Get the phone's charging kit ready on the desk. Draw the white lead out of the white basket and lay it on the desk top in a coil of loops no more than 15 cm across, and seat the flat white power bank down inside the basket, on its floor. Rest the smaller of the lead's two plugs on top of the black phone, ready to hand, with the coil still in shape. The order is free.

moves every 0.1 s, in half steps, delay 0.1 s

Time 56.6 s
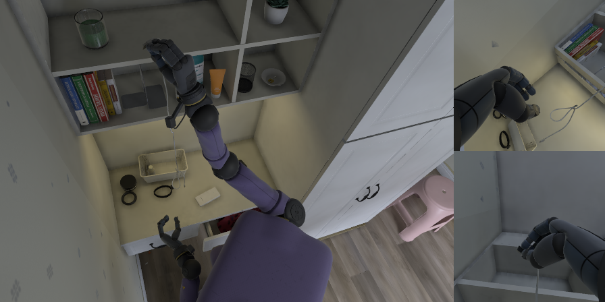C556 R464615393421464550530407482000t517536604i526550606m507550606e515721385 L468795366506500600600500494019t517477606i526442606m507442606e490837258

hold
hold
hold
hold
hold
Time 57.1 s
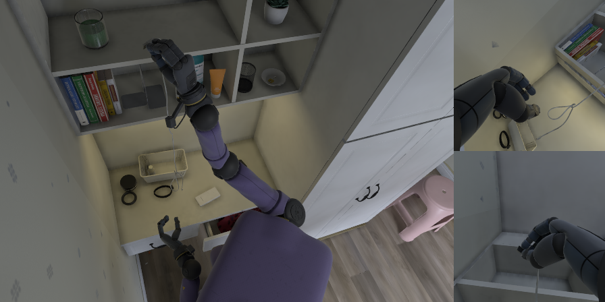C556 R464615393421464550530407482000t517536604i526550606m507550606e515721385 L468795366506500600600500494019t517477606i526442606m507442606e490837258

hold
hold
hold
hold
hold
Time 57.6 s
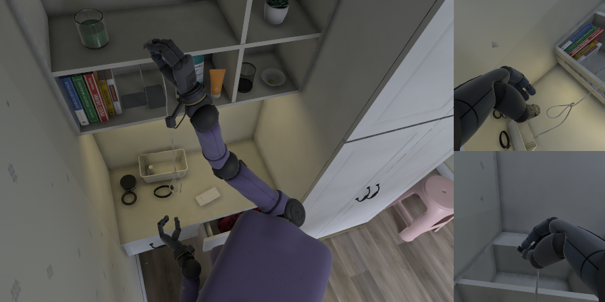C556 R464615393421464550530407482000t517536604i526550606m507550606e515721385 L468795366506500600600500494019t517477606i526442606m507442606e490837258

hold
hold
hold
hold
hold
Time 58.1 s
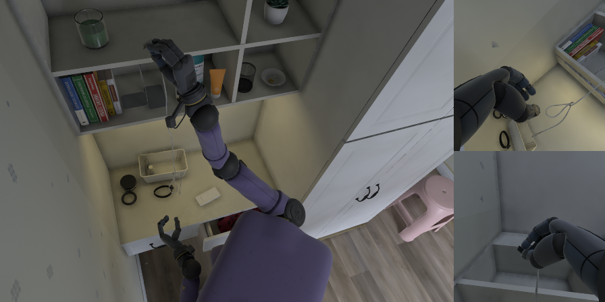C556 R464615393421464550530407482000t517536604i526550606m507550606e515721385 L468795366506500600600500494019t517477606i526442606m507442606e490837258

hold
hold
hold
hold
hold
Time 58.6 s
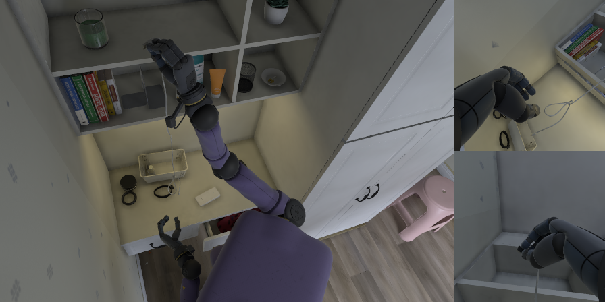C556 R464615393421464550530407482000t517536604i526550606m507550606e515721385 L468795366506500600600500494019t517477606i526442606m507442606e490837258

hold
hold
hold
hold
hold
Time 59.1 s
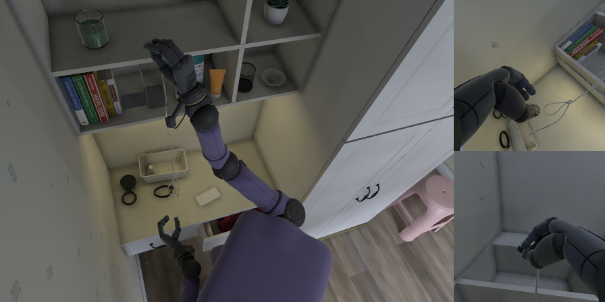C556 R464615393421464550530407482000t517536604i526550606m507550606e515721385 L468795366506500600600500494019t517477606i526442606m507442606e490837258

hold
hold
hold
hold
hold
